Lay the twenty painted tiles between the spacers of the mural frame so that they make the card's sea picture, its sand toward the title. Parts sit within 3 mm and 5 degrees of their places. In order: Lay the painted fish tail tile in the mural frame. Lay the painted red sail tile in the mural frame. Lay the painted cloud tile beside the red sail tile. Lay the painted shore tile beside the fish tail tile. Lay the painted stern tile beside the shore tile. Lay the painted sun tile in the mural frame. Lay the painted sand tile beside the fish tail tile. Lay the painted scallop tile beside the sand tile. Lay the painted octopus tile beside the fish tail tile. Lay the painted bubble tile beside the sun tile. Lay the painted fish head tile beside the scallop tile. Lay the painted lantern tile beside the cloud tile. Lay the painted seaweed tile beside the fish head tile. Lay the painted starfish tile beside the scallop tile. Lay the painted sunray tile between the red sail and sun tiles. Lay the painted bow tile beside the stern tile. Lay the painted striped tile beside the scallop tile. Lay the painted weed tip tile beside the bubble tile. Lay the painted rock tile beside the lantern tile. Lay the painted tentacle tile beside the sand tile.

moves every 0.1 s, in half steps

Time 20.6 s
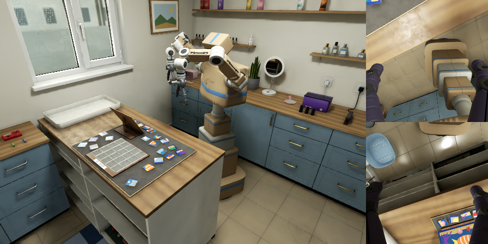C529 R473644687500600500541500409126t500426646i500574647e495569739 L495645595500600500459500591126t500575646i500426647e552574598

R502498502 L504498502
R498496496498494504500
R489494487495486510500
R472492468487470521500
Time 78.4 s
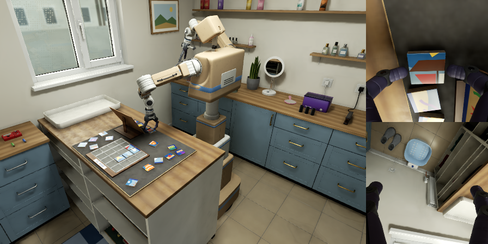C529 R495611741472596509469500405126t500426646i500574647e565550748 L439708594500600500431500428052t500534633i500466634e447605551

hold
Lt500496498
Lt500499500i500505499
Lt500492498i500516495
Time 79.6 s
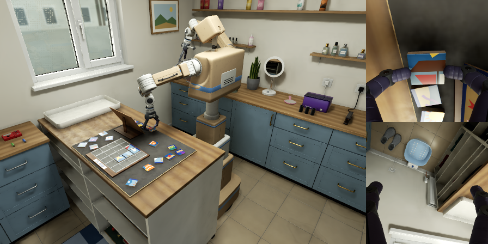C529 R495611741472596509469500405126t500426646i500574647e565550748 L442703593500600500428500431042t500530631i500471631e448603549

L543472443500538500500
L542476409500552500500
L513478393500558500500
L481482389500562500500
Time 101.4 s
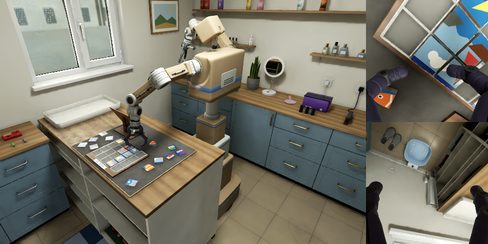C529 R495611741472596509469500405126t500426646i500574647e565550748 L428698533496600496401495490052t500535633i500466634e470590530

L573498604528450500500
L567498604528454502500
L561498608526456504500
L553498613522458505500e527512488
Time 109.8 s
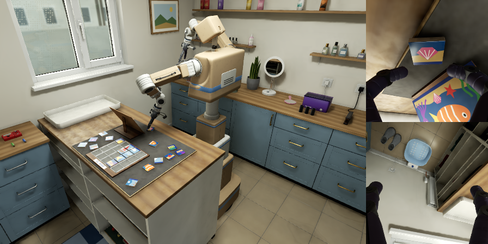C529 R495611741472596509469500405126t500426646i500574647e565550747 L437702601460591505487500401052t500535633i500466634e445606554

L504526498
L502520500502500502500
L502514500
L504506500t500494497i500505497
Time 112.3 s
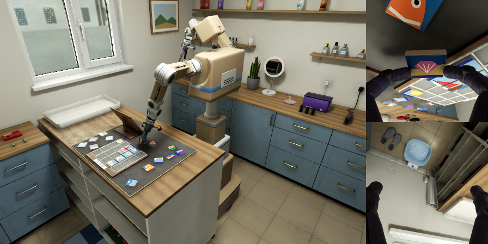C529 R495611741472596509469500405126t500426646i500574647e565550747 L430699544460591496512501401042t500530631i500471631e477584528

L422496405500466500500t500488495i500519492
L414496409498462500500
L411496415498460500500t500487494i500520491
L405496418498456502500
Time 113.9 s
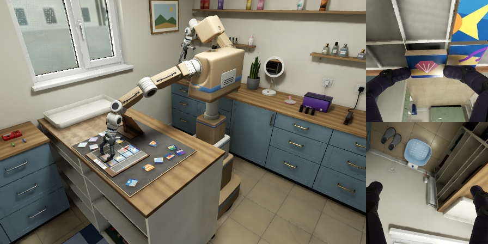C529 R495611741472596509469500405126t500426646i500574647e566550748 L385701506473591469575500434042t500530631i500471631e449609550

L506502502500500500500
L506508504
L506508504
L504506504
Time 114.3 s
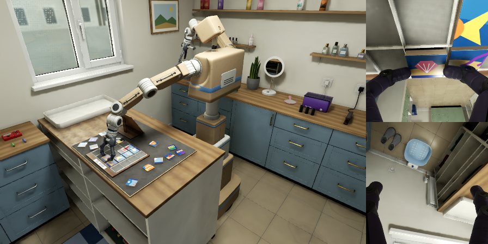C529 R495611741472596509469500405126t500426646i500574647e566550748 L385703506473591469575500434042t500530631i500471631e448611551

L504504502
L504502500t500492497i500512496
Lt500497499i500504499
Lt500501500i500499500
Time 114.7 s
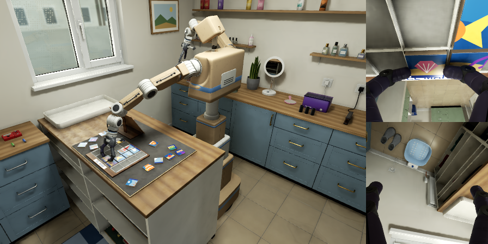C529 R495611741472596509469500405126t500426646i500574647e566550748 L385704506473591469575500434043t500530631i500471632e448612552

L504496502t500504500i500497500
Lt500505500i500496501
hold
Li500498500
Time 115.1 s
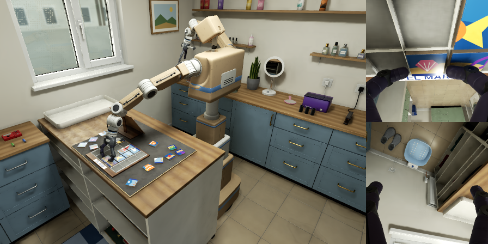C529 R495611741472596509469500405126t500426646i500574647e566550748 L385704506473591469575500434050t500533630i500467632e448612552

L506490502t500502501
L506484502t500503504i500498502
L510470499502500500500t500501502
L518452499504500498500t500500501i500499501
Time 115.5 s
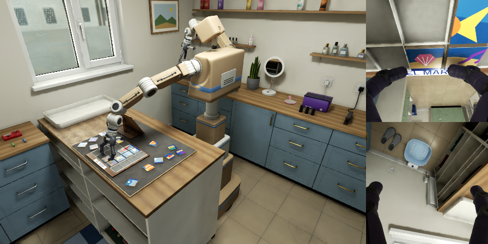C529 R495611741472596509469500405126t500426646i500574647e566550748 L386700506473592470575500434054t500536633i500465634e449609550

L542432499506502496500t500499500
L564420498509502491500
L580422497513502489500
L590426496513504487500e571460445
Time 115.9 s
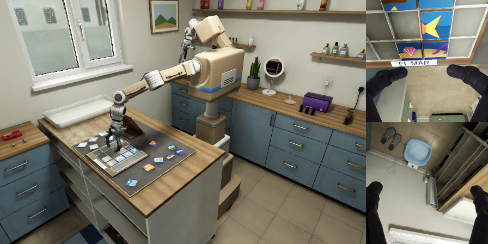C529 R495611741472596509469500405126t500426646i500574647e566550748 L400685505478595477574500433053t500535633i500465633e461595536

L596432496515504485500e571470453
L600436496517504485500e568470464
L606440495517504483500e566464472
L616440493517504483500e563450480
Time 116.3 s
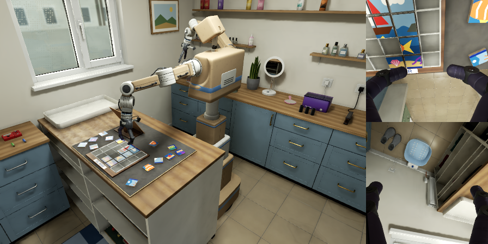C529 R495611741472596509469500405126t500426646i500574647e565550748 L422672505488599488572500430053t500535633i500465633e478587527

L618442493519504483500e558436490
L614446495519504481500e548438499
L590458496515504485500e532452504
L556474498509502491500e514466507
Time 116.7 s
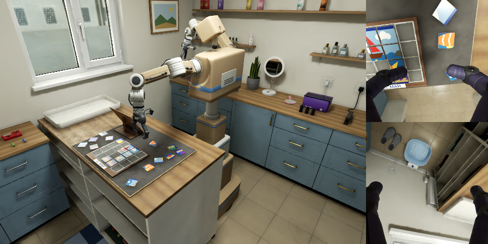C529 R495611741472596509469500405126t500426646i500574647e565550748 L442663504498600499570501428053t500535633i500465633e490575526

L530486500e502480506
L512492499502500498500
L504496500
hold
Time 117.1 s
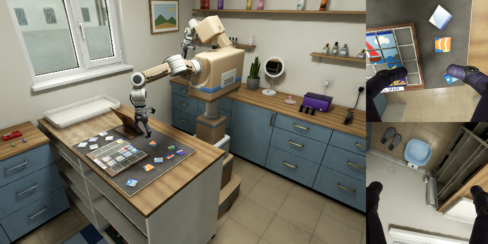C529 R495611741472596509469500405126t500426646i500574647e565550747 L444662504500600500570501428053t500535633i500465633e491572526

L502498500500494500500
L502498500500458500500
L504498500500420500500e496506498
L504496500500400500500e496500500
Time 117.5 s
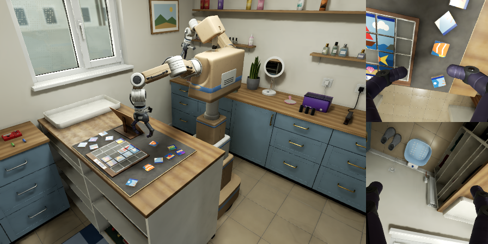C529 R495611741472596509469500405126t500426646i500574647e565550747 L445662503500600500592500461053t500535633i500465633e491573526

L504496500500394500500
L502496502500392500500e496502500
L502498500500392500500e492492504
L504498500500396500500
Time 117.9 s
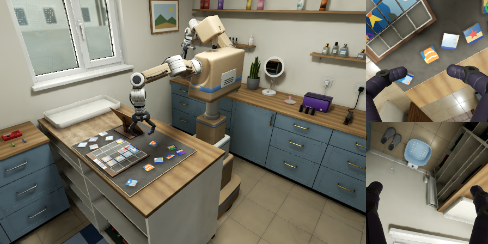C529 R495611741472596509469500405126t500426646i500574647e565550748 L444662503500600500592500539053t500535633i500465633e491573526

L504496500500402500500e496502500
L504496500500440500500
L504496502500480500500
hold
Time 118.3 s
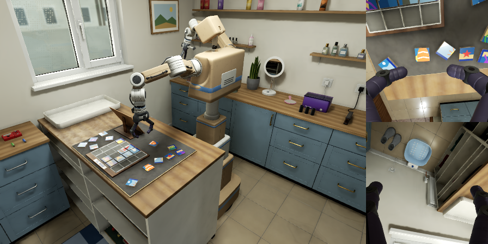C529 R495611741472596509469500405126t500426646i500574647e565550748 L445662503500600500572500569053t500535633i500465633e491573526

hold
L502498500
B495498500
B486495500
B477491500
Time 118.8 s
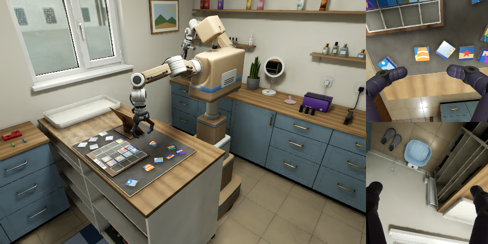C529 R496611740473596509469500405126t500426646i500574647e568550747 L446662503501600500572500569053t500535633i500465633e493573525

B468488499
B459485499
B452482499
B446480499
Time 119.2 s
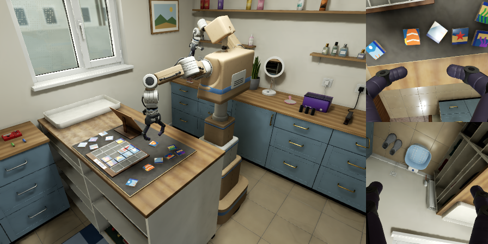C529 R514611734472596509469500405126t500426646i500574647e585550741 L464662496500600500572500569053t500535633i500465633e510573519

B440478499
B439477500
B436476500
B436476499
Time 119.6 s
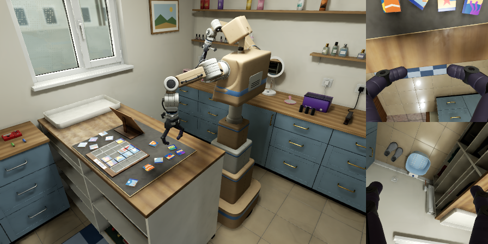C529 R541611724472596509469500405126t500426646i500574647e612550730 L490662487500600500572500569053t500535633i500465633e536573509

B438477499
B440478499
B445480499
B451482499
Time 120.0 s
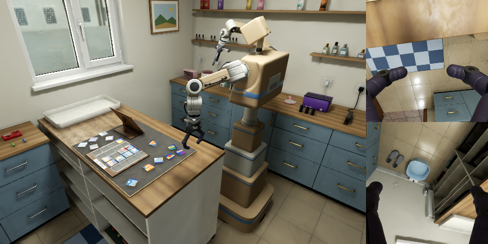C529 R567611714472596509468500405126t500426646i500574647e637550720 L515662477500600500573500569053t500535633i500465633e561573500

B458484499
B466487500
B475491500
B485495500
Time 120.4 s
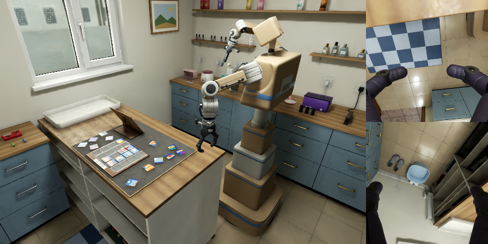C529 R583611708472596509468500405126t500426646i500574647e652550714 L531662471500600500573500569053t500535633i500465633e576573494

hold
hold
hold
hold
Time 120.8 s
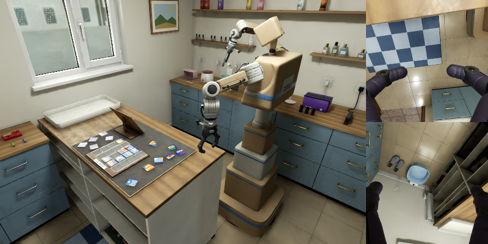C529 R583611708473596509468500405126t500426646i500574647e654550714 L531662471500600500573500569053t500535633i500465633e577573493

hold
hold
hold
hold
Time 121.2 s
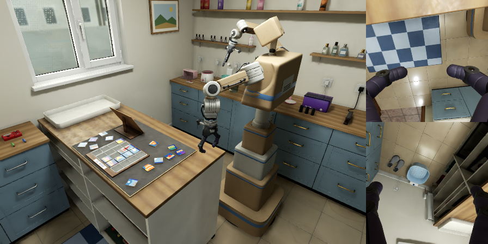C529 R584611708472596509468500405126t500426646i500574647e654550714 L531662471500600500573500569053t500535633i500465633e578573493

hold
hold
hold
B497500496
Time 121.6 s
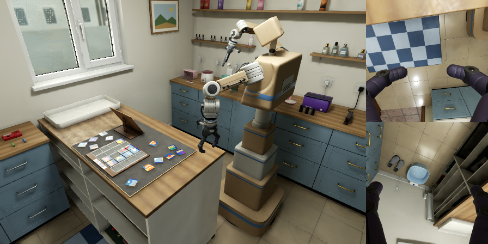C529 R584611708472596509468500405126t500426646i500574647e654550714 L531662471500600500573500569053t500535633i500465633e577573493

B493501489
B489502481
B485504474
B480505467
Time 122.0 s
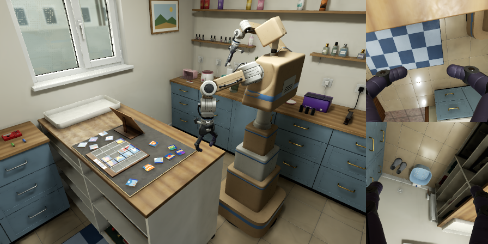C529 R591611707473596511463500407126t500426646i500574647e662550709 L527662473500600500576500565053t500535633i500465633e574573493

B475505460
B471506453
B469507448
B466508442
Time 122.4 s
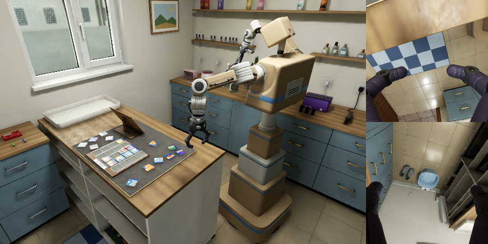C529 R613611703475596514451500413126t500426646i500574647e683550696 L516662480500600500585500553053t500535633i500465633e566573493

B463509437
B459510431
B457510428
B455511424
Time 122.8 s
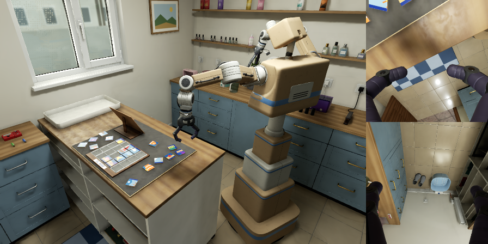C529 R642611692478596519434500425126t500426646i500574647e709550671 L502662494500600500594500535053t500535633i500465633e553573497

B454512422
B451513418
B450513417
B449513415
